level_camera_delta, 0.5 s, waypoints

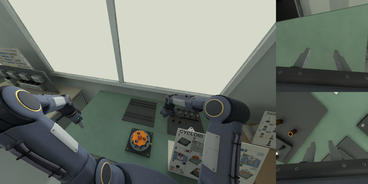R 228 662 438, -1 100 0, -88 -1 -48, 32. L -405 580 336, 0 100 0, -87 0 49, 60. Base. Camera 762, 0 65 76, 100 0 0

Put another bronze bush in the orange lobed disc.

R628524516501503499500 L500500500 B500500500
